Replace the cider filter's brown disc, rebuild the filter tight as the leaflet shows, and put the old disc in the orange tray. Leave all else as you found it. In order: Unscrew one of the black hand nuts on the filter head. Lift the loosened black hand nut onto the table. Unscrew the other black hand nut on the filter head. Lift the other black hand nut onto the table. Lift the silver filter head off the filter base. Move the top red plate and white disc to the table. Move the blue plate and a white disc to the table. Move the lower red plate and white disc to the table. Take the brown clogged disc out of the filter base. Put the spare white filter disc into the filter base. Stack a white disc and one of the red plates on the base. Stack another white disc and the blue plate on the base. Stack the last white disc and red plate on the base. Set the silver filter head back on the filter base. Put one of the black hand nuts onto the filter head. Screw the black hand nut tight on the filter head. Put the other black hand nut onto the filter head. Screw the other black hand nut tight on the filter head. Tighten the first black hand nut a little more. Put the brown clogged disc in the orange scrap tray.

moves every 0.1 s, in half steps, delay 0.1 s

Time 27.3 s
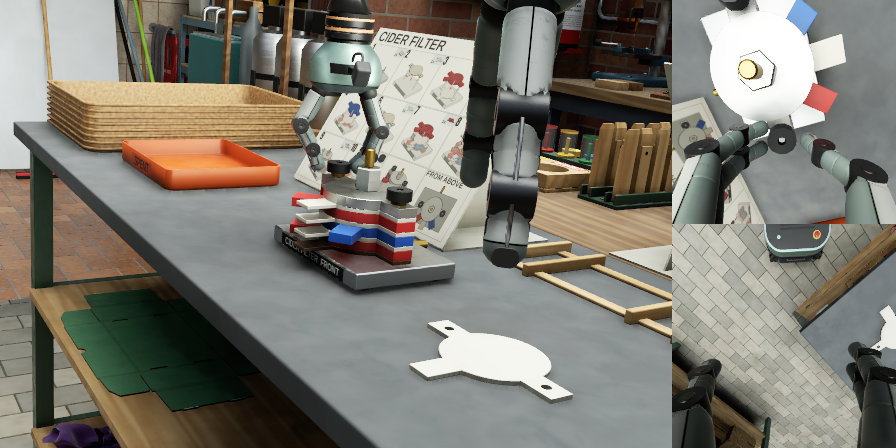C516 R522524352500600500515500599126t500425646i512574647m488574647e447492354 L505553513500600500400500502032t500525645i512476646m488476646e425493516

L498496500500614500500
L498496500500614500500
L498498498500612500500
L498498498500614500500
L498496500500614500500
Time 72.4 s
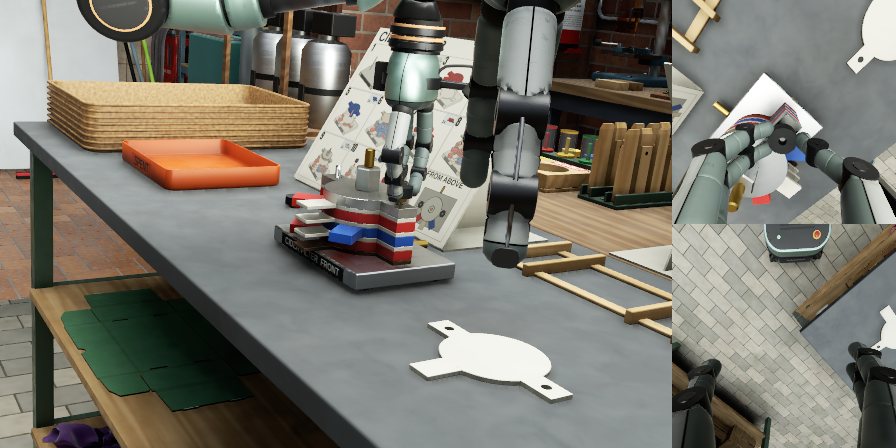C516 R522524352500600500515500599126t500425646i512574647m488574647e447492354 L523553484500600500487500401022t500520646i512482646m488481646e444505486

L498498500500386498500t500497499m500502500
L498496500502386500500t500496499i500501500
L498496500500386500500t500493498i500503500m500504499
L498498500500384500500t500492497i500505499m500505498
L498498500500402500500t500496499i500502499m500502499
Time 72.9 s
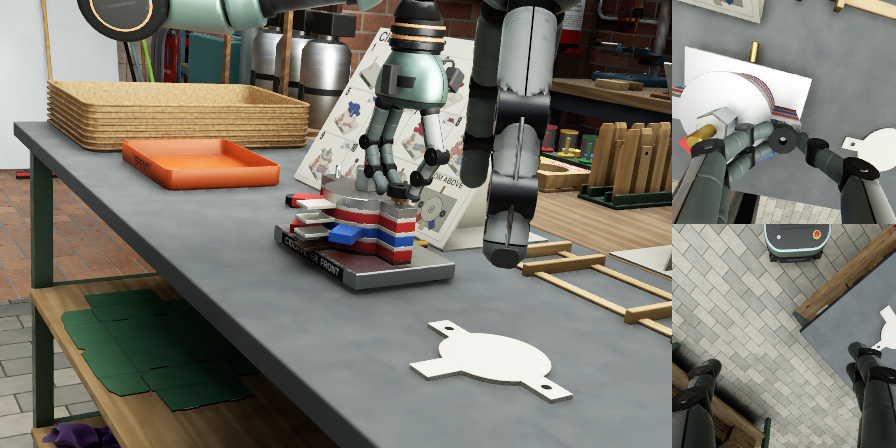C516 R522524352500600500515500599126t500425646i512574647m488574647e447492354 L523553484500600500580500441021t500520646i512482646m488482646e444505486

L498498500500426500500t500501500i500499499m500499500
L496498500500468500500t500502500i500498500m500498500
L496496500500518500500t500504500i500496500m500496500
L496496498500562500500t500504500i500495500m500495500
L498498498500594500500i500497500
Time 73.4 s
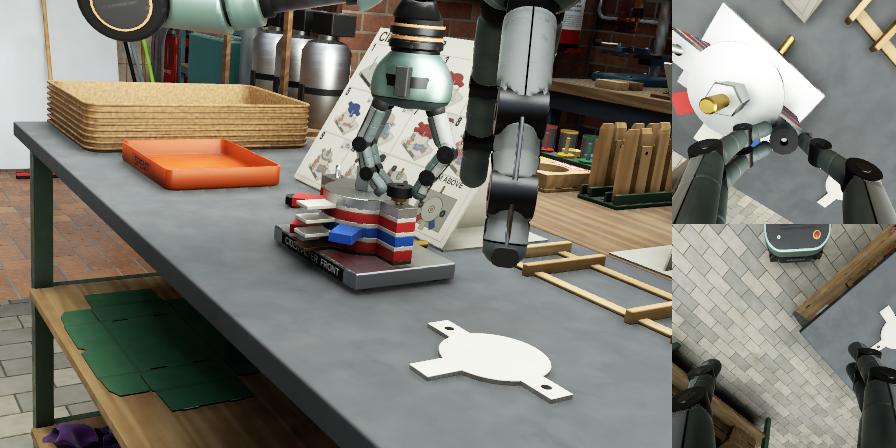C516 R522524352500600500515500599126t500425646i512574647m488574647e447492354 L523553484500600500586500449029t500524646i512478646m488478646e444505487

L498498498500608498500t500502500
L496496498500612498500i500499501
L496496498500614500500
L496498498500614500500
L496498498500614500500
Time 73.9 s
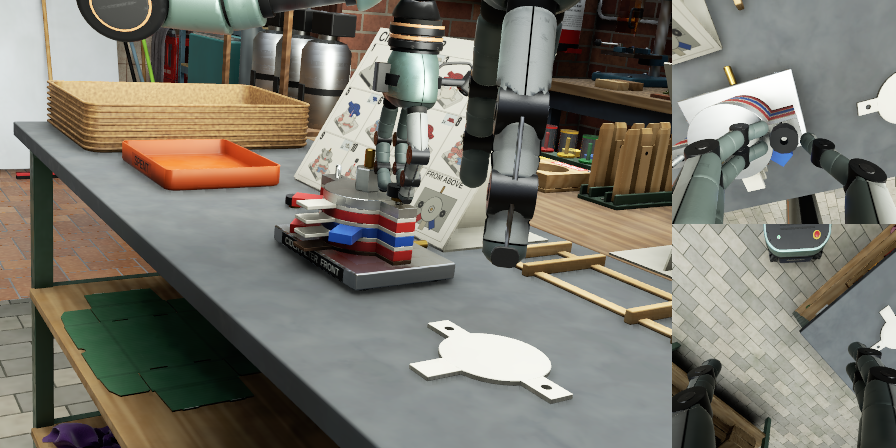C516 R522524352500600500515500599126t500425646i512574647m488574647e447492354 L523553484500600500499500400033t500526646i512476647m488476646e444505487

L496498498500614500500
L498496498500614500500
L498496500500614500500
L496498500500612498500
L496498500500614498500
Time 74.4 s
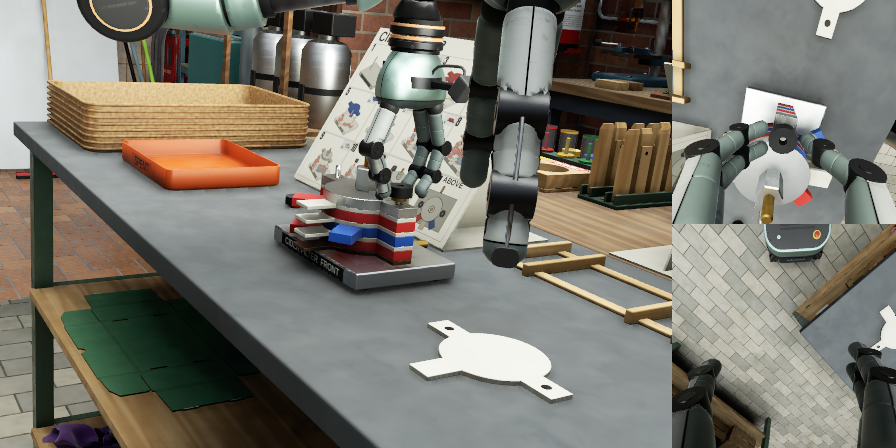C516 R522524352500600500515500599126t500425646i512574647m488574647e447492354 L523553484500600500412500452033t500526646i512476647m488476646e443505487

L496498500500614500500
L498496500500610500500
L498496500500612500500
L498498500500612500500
L498498500500614500500
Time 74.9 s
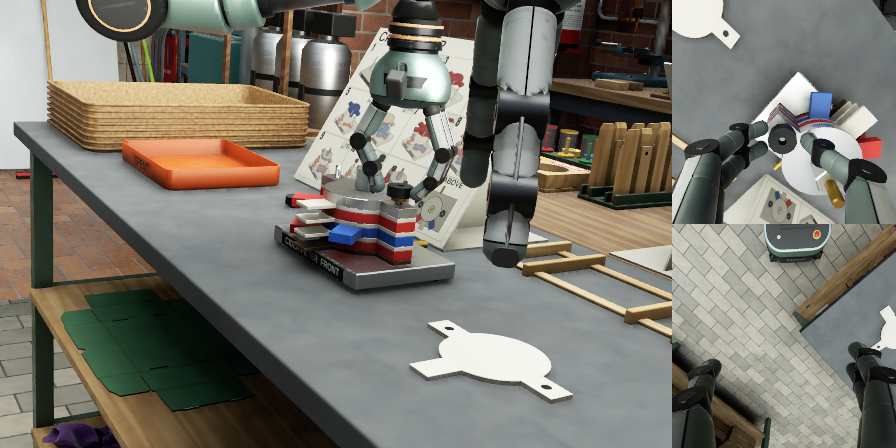C516 R522524352500600500515500599126t500425646i512574647m488574647e447492354 L523553484500600500416500554033t500526646i512476647m488476646e443505487

L498496500500612500500
L498496498500612500500
L498498498500614500500
L498498498500612498500
L500496498500612498500
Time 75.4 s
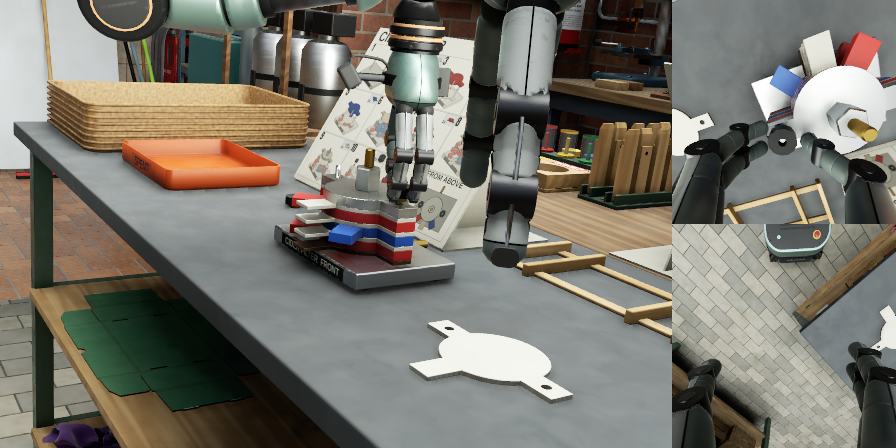C516 R522524352500600500515500599126t500425646i512574647m488574647e447492354 L523553484500600500507500600033t500526646i512476647m488476646e444505487

L498496500502612500500
L498498498502614500500
L498498496500612500500
L498496498500606500500t500494499i500505500m500504500
L498496498500600500500
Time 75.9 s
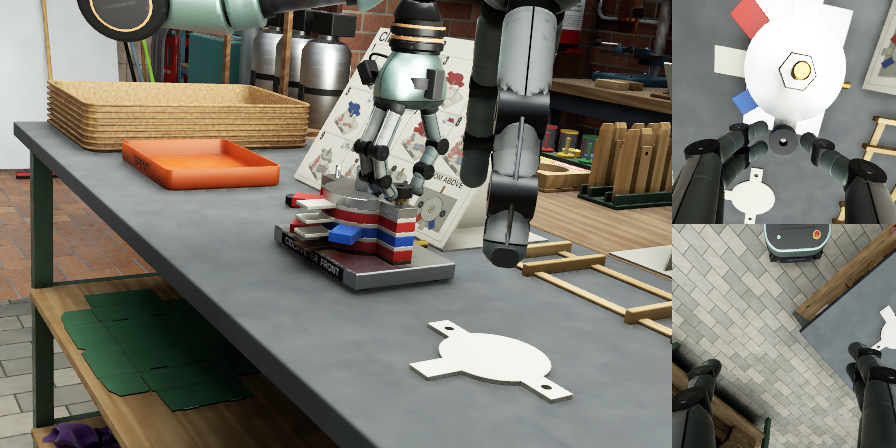C516 R522524352500600500515500599126t500425646i512574647m488574647e447492354 L523553484500600500590500544031t500525646i512477647m488476646e444505486

L498498498500560500500t500495500i500505500m500504500
L498498498500490500500t500497499i500502499
L496496498500432500500t500490497i500507498m500507498
L496496498500404500500t500487495i500509497m500510497
L496498500500392500500
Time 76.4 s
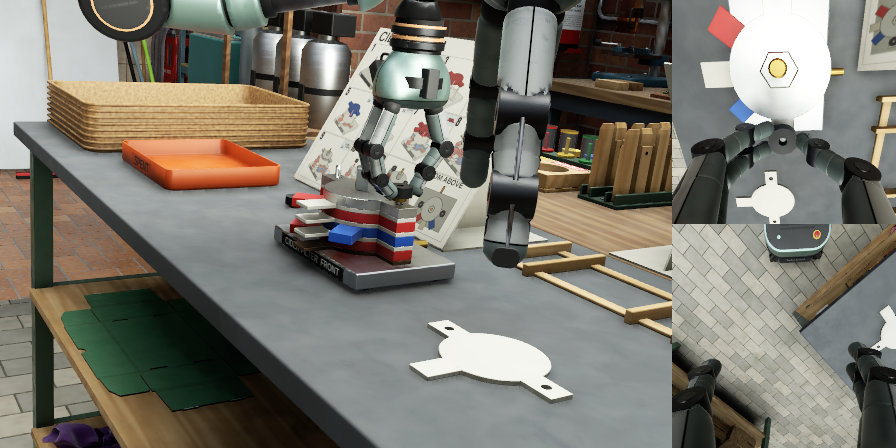C516 R522524352500600500515500599126t500425646i512574647m488574647e447492354 L523553484500600500580500560020t500519645i512483646m488482646e444505486

L496496500500388500500t500486495i500509497m500509497
L496496500500388500500
L496496498500388500500t500488496
L496496498502388500500t500489496i500508498m500508498
L496496498502390500500t500490496m500507498
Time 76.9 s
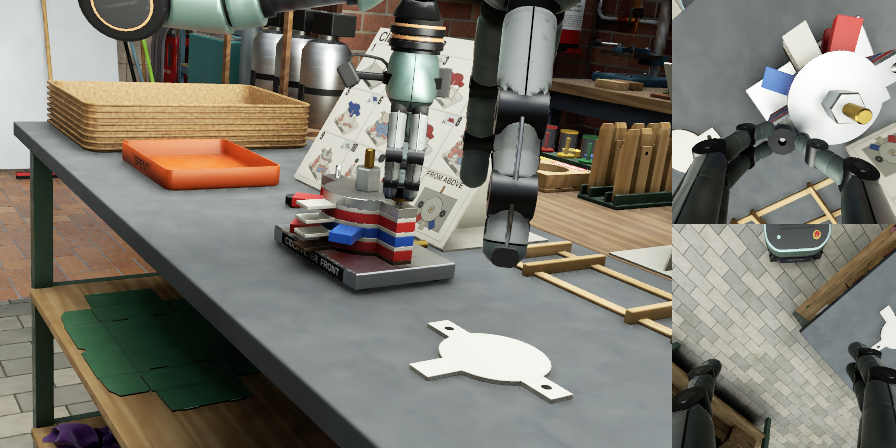C516 R522524352500600500515500599126t500425646i512574647m488574647e447492354 L523553484499600500486500599019t500519645i512483646m488482646e444505487

L496496498500390498500t500491497i500507498m500506498
L496496498500384498500i500506498
L496496498500388500500t500492497m500505498
L498496498500386500500t500493498i500505499m500505499
L498494498500388500500
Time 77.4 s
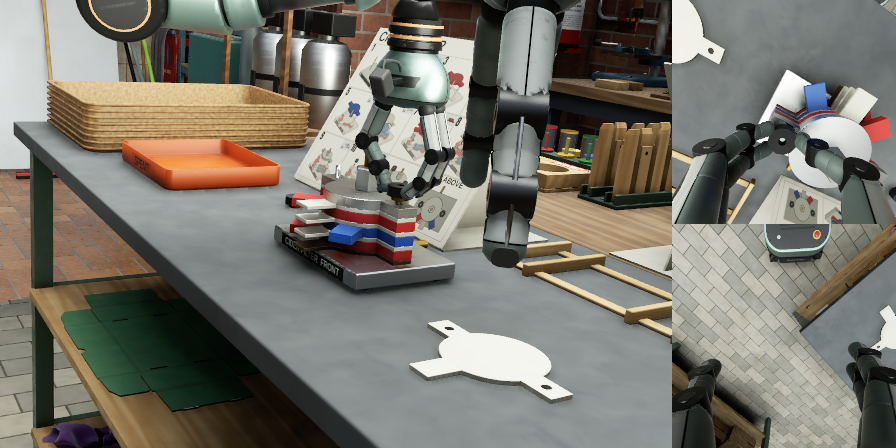C516 R522524352500600500515500599126t500425646i512574647m488574647e447492354 L523553484500600500407500537020t500519645i512482646m488481646e443505487

L498494498500386500500
L498494498500386500500t500494498i500504499m500503499
L498494498500386500500t500496498i500503499m500502499
L498494500500388500500t500497499i500502499m500501499
L496494500500396500500t500498499i500501499
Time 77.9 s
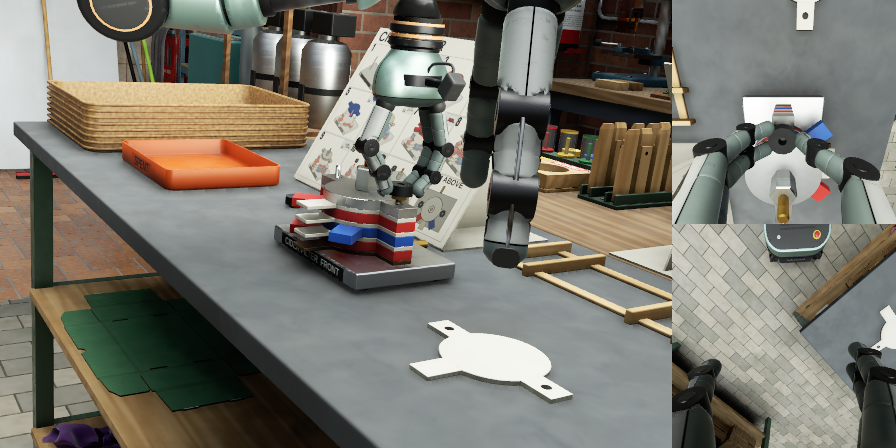C516 R522524352500600500515500599126t500425646i512574647m488574647e447492354 L523552484500600499423500436021t500520645i512482646m488481646e444505487

L496494498502410500500t500495499i500503499m500503500
L498496498502438500500t500492498i500506498m500505499
L498498498500472500500t500490497i500508498m500507498
Lt500491497i500507498
Lt500494497i500505498m500505498
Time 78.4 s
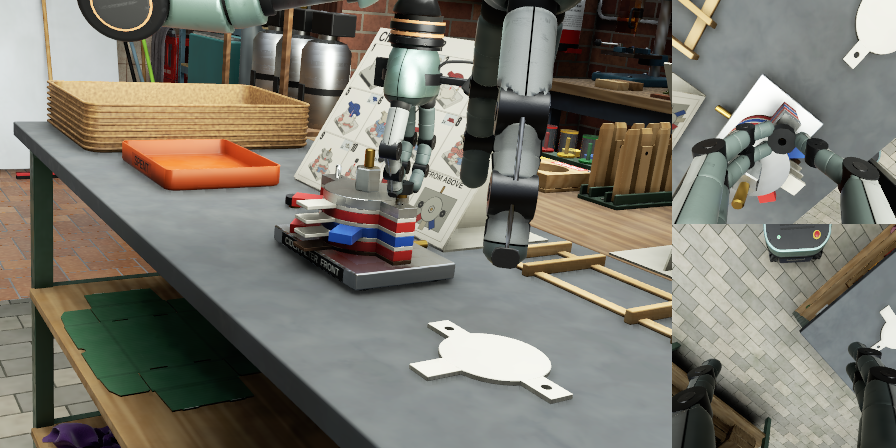C516 R522524352500600500515500599126t500425646i512574647m488574647e447492354 L523552484500600500460500408020t500519645i512482646m488481646e444505487

Lt500496499i500503499m500503499
L498484498t500498499i500502499m500501499
L500466496t500496499i500504499m500503499
L519468479500498500500t500494498i500505499m500504499
L545488451500496500500t500492497i500506498m500505498
L558522438500496500500i500506498
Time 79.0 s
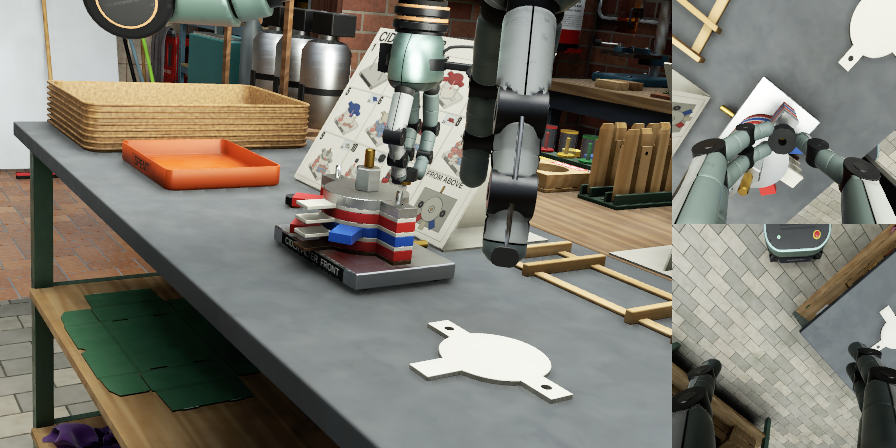C516 R522524352500600500515500599126t500425646i512574647m488574647e447492354 L526547481500600500461500408021t500519645i512482646m488481646e449503482

L556558441m500505499
L541582454502498498500
L530592468t500491497i500507497m500506498
L519588479500498498500i500507498
L511572487t500492497m500506498
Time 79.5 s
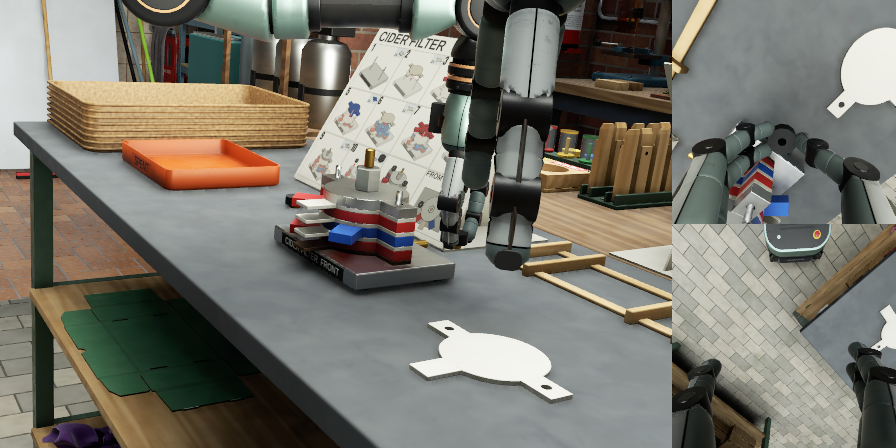C516 R522524352500600500515500599126t500425646i512574647m488574647e447492354 L539567468499600500463500407020t500519645i512482646m488481646e461498467

L504548492t500496499i500503499m500503499
L500526496t500501500i500499500m500499500
L498510498t500502500i500498500m500498500
Lt500503500i500497500m500497500
Lt500504500i500496500m500496500
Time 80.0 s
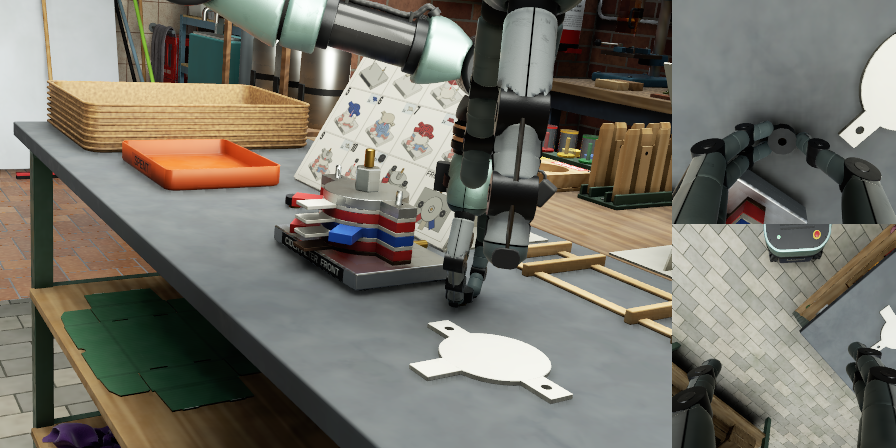C516 R522524352500600500515500599126t500425646i512574647m488574647e447492354 L541577467500600500464500407024t500521645i512480646m488480646e464495465

Lt500507500i500493500m500493500
hold
Lt500504500i500495500
Lt500502500
L496484502
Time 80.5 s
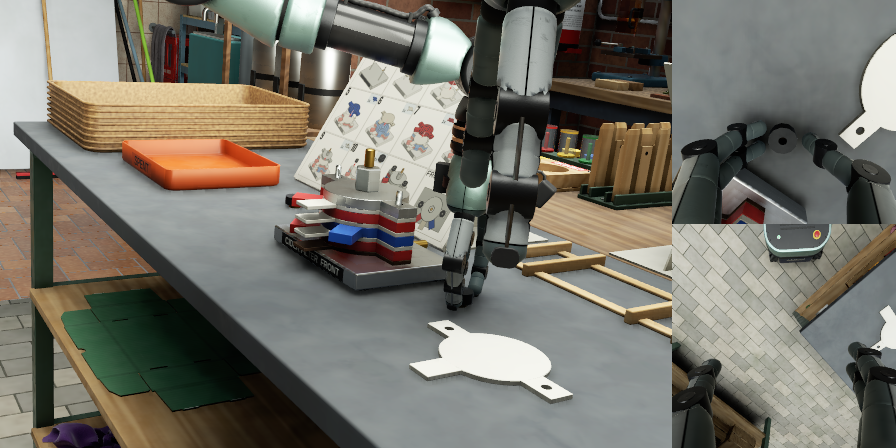C516 R522524352500600500515500599126t500425646i512574647m488574647e447492354 L541577467500600500464500407038t500528645i512473646m488473646e464495465

L494464502t500502500i500499500m500499500
L485440511i500499500
L472418526500504500500
L463406540500506500500
L457408547500506500500
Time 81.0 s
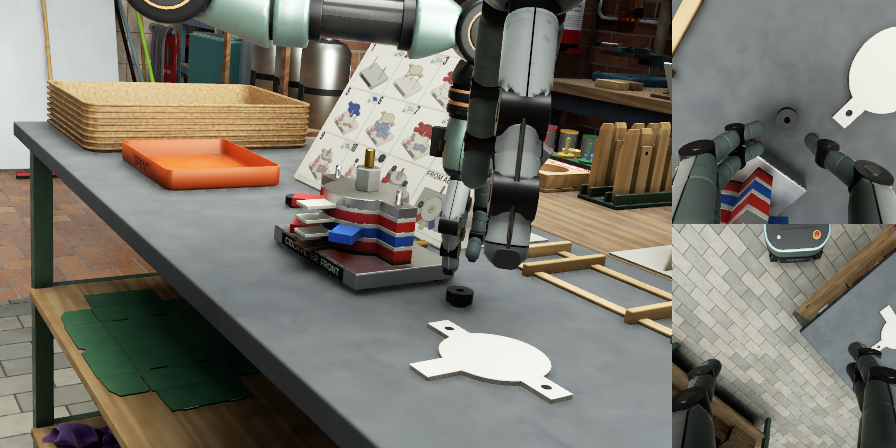C516 R522524352500600500515500599126t500425646i512574647m488574647e447492354 L537562471501600500462500407041t500530645i512472646m488472646e455502472

L448416557500508502500
L442428566500510502500
L437440574498510502500
L433450580498510502500
L442476568500508502500
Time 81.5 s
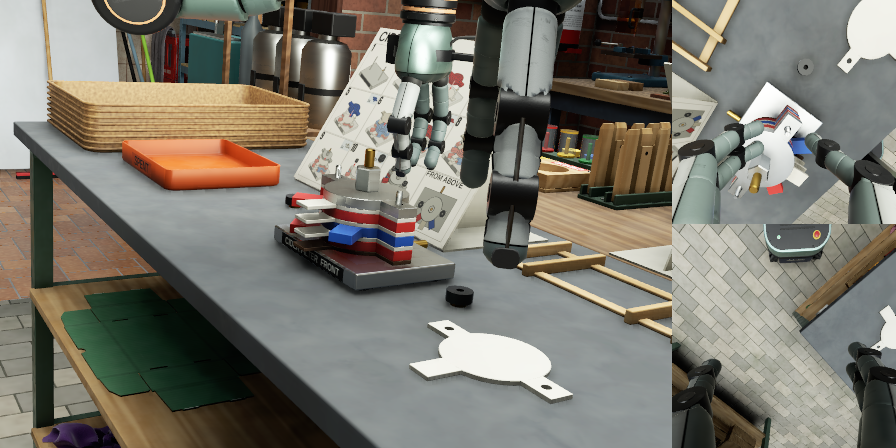C516 R522524352500600500515500599126t500425646i512574647m488574647e447492354 L522543488501600500455500411042t500530645i512472646m488472646e442501495

L455508551500506502500
L472524530500504502500
L489520511
L496512500
L496504498
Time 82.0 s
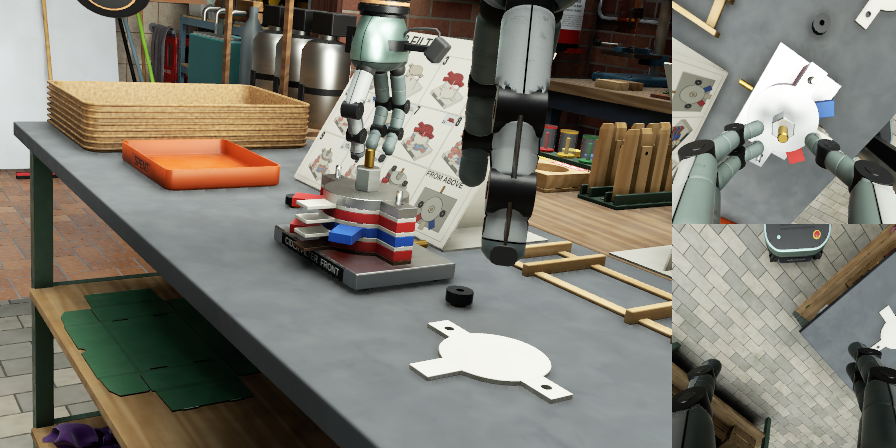C516 R522524352500600500515500599126t500425646i512574647m488574647e447492354 L514545498500600500451500413042t500530645i512472646m488472646e436500503

hold
hold
L498500500
L498514498
L498528498500500498500
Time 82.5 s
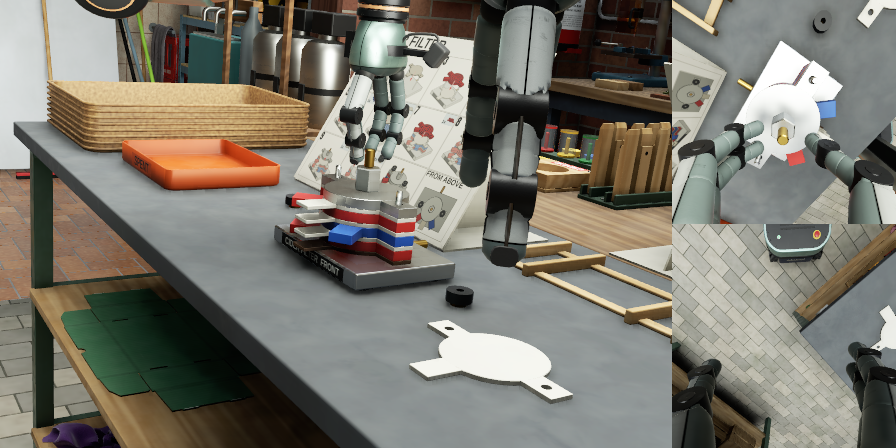C516 R522524352500600500515500599126t500425646i512574647m488574647e447492354 L514547498500600500451500413042t500530645i512472646m488472646e435500503

L498532498
L498524498t500496500i500504500m500503500
L498514498t500488500i500511500m500511500
L496508498i500511500
Lt500489500i500511500m500511500
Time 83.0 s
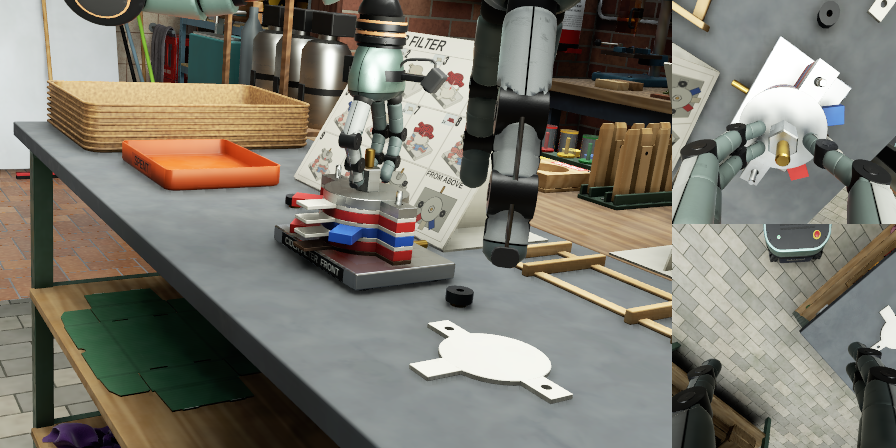C516 R522524352500600500515500599126t500425646i512574647m488574647e447492354 L514554498500600500451500413029t500523645i512478646m488477646e434502501

L498500500t500492497i500506498m500505498
L498500500t500478489i500516493m500514494
Lt500467480i500526487m500524488
Lt500466480i500527487m500524489
Lt500466480i500529487m500526488
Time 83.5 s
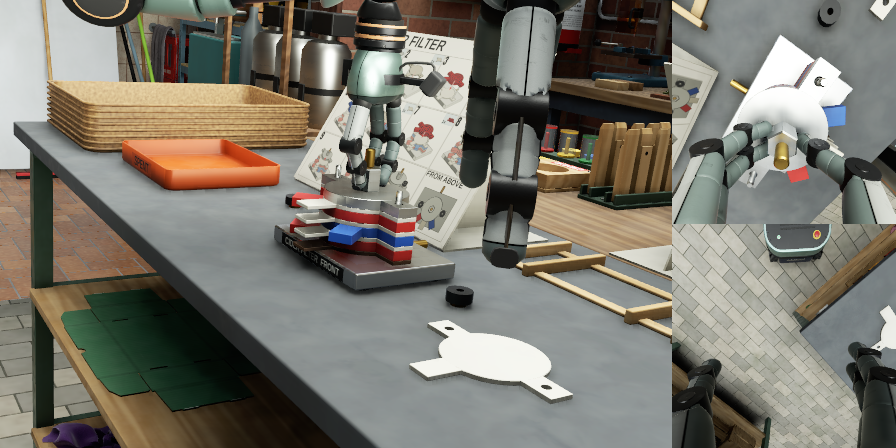C516 R522524352500600500515500599126t500425646i512574647m488574647e447492354 L514554498500600500451500413021t500519644i512480646m488481645e434502501

Lt500466481m500526489
L498492500
L498488498
L498474498
L498452498
L498446498
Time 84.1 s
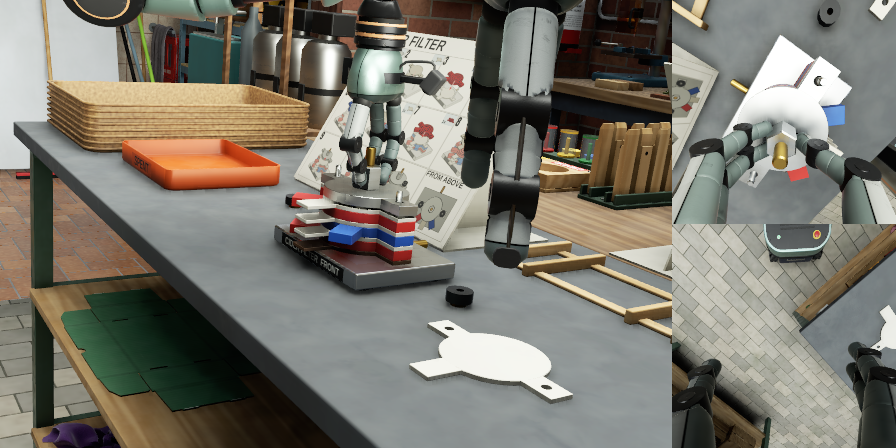C516 R522524352500600500515500599126t500425646i512574647m488574647e447492354 L514552498500600500451500413021t500519644i512480646m488481646e434501503

L498456498
L496468498
hold
hold
hold
